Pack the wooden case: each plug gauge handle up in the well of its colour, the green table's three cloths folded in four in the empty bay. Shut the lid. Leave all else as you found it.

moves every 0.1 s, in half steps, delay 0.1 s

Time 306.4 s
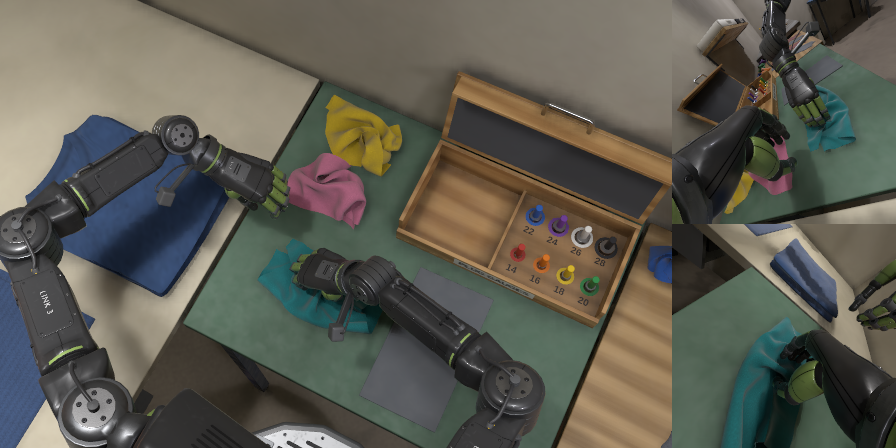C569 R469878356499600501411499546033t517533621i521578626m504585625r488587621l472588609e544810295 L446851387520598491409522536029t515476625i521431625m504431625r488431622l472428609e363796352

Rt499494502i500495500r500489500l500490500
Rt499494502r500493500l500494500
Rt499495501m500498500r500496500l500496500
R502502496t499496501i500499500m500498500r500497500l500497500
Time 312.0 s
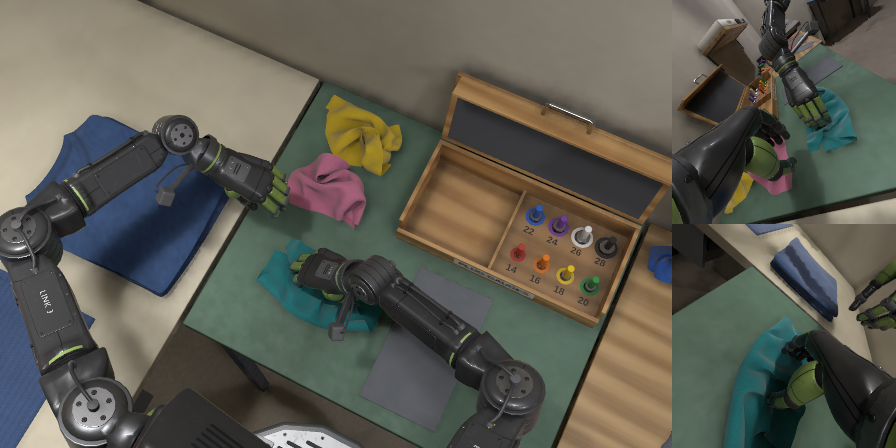C569 R470878356500600500411500546072t515506625i521591627m504595625r488592621l473593608e544810295 L446851387520598491409522536029t515476625i521431625m504431625r488431622l472428609e363796352

Rt500498500i500501499m500499500r500497500l500498501
R502494496t500509500i500495500m500496500r500497500l500497501
R502486496t501522499i500487500m500492500r500497500
R502474496t502536494i500481499m500488499
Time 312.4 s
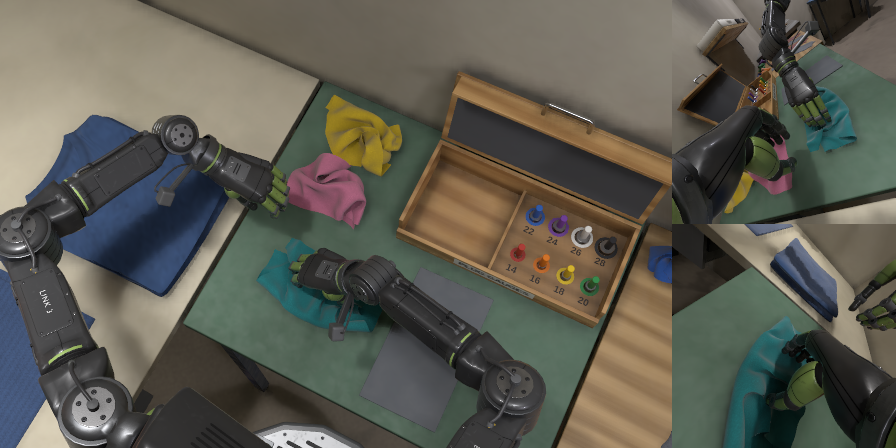C569 R470878356500600500411500546067t515508625i521589626m504593625r488589621l473590609e544810295 L446851387520598491409522536029t515476625i521431625m504431625r488431622l472428609e363796352

R502464496501500502500t503534491i500480497m500486498r500494500l500495500
R508458494501502502500t499486501i500504500m500496500r500496500l499498500
R513462494500504500500t498474504l500498500
R507478495
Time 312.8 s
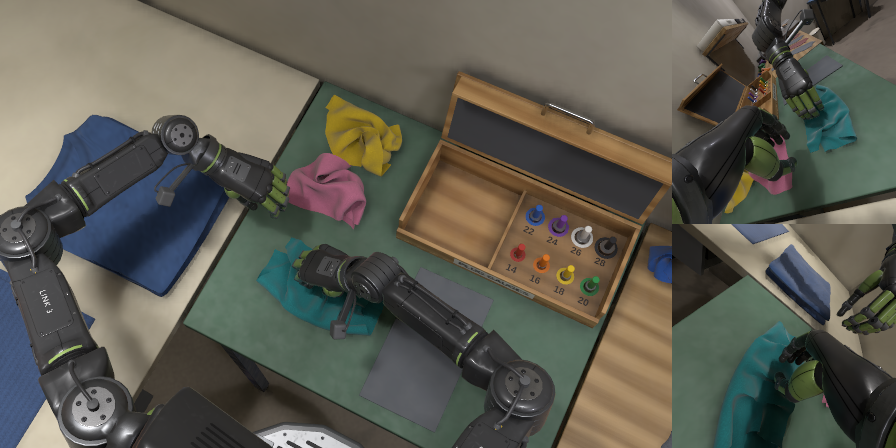C569 R471870355499600501412499547034t516529623i521575625m504581625r488584621l472586609e547807295 L446851387520598491409522536029t515476625i521431625m504431625r488431622l472428609e363796352

hold
R501498497l500499500
hold
hold
R507490495500502500500
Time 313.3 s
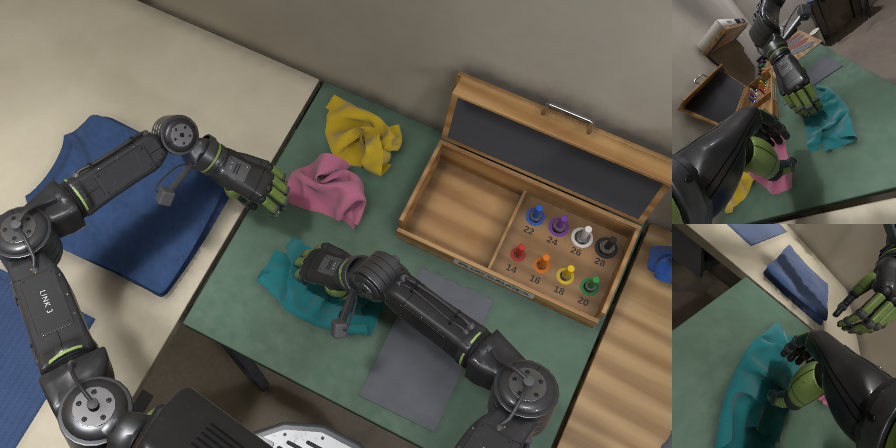C569 R471869355499600501412499547057t515511625i521583626m504583625r488584621l472585609e548805294 L446851387520598491409522536029t515476625i521431625m504431625r488431622l472428609e363796352

R514482493500506500500
R525470490500508500500
R531460486500512500500
R540458485500516500500
